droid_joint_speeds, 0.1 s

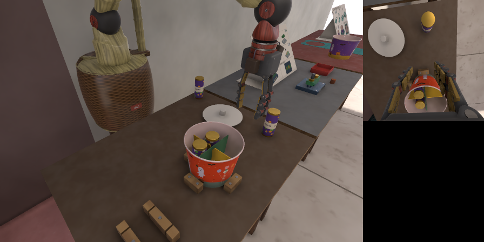R joints -13 28 36 55 -1 61 103, 723 163 181, 0 -1 -100, 100 2 0, 63. Torso joints 240. Camera 1015 -343 528, -64 49 -59, 62 78 -2

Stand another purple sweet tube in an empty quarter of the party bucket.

[-0.29, 0.36, -0.21, -0.32, 0.02, 0.14, 0.62, 0.52, 0.000]
